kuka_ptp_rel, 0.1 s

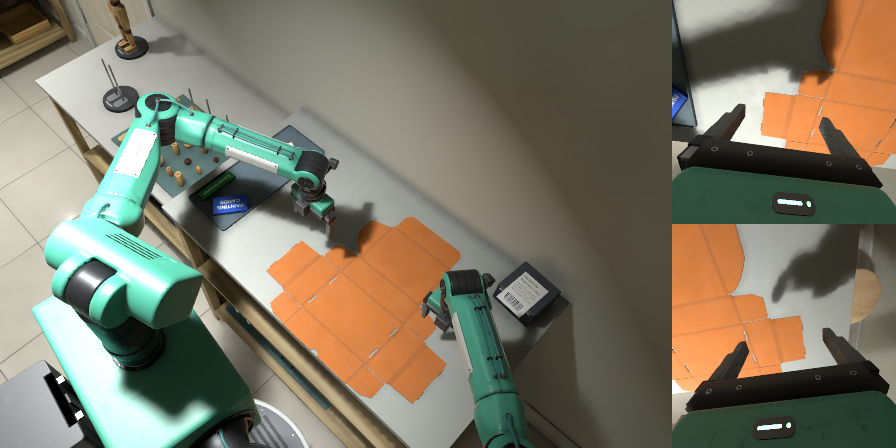R joints 81 36 -95 92 82 -80 49, 620 -179 143, 0 -1 -100, 13 -99 1, 110. L joints 80 50 -95 105 80 -79 63, 562 257 143, 0 -1 -100, 13 -99 1, 110. Torso joints 715. Base. Camera 88 -427 1380, 35 43 -83, 78 -62 0

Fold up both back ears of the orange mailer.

R: PTP_REL {A1 -1.67, A2 -1.77, A3 -0.25, A4 -2.75, A5 -0.93, A6 1.21, A7 -0.62}
R: GRIP(70.0)
L: PTP_REL {A1 -1.50, A2 -1.86, A3 -0.30, A4 -2.82, A5 -0.95, A6 1.22, A7 -0.61}
L: GRIP(71.4)
